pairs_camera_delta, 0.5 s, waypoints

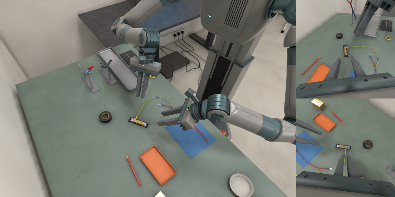R -35 -18 895, -15 86 49, -92 -30 24, 12. L 63 86 833, -67 22 71, 38 -72 58, 43. Camera 809, 0 -63 -78

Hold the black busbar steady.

R: position x=+0 y=-1 z=+0 rotation rx=+0.0 ry=+0.1 rz=-0.2 | L: position x=+0 y=-1 z=-1 rotation rx=+0.1 ry=-0.1 rz=+0.1
